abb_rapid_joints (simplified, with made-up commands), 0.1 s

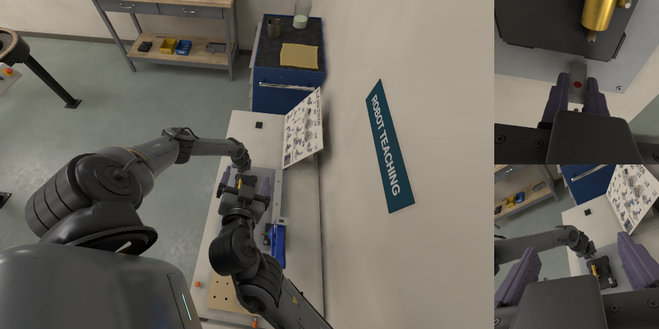R joints 47 2 -90 122 10 -73 60, 297 252 1305, 53 73 -42, 73 -65 -20, 94. L joints 25 44 -60 48 -32 -24 -56, 419 521 802, 15 20 -97, -80 60 0, 21. Torso joints 667. Base. Head 61 61. Camera 191 57 1782, 23 42 -88, 88 -48 0
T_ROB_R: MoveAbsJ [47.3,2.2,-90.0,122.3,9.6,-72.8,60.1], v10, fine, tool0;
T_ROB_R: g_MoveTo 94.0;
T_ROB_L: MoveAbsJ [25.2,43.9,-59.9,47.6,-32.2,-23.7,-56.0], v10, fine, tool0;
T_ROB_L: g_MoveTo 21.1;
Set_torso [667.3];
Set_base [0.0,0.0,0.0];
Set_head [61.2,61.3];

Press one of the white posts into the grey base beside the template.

T_ROB_R: MoveAbsJ [47.4,2.3,-90.0,122.3,9.7,-72.7,60.2], v10, fine, tool0;
T_ROB_L: MoveAbsJ [25.2,43.8,-60.0,47.4,-32.1,-23.7,-56.0], v10, fine, tool0;
T_ROB_L: g_MoveTo 0.3;
Set_base [0.0,-0.1,0.0];
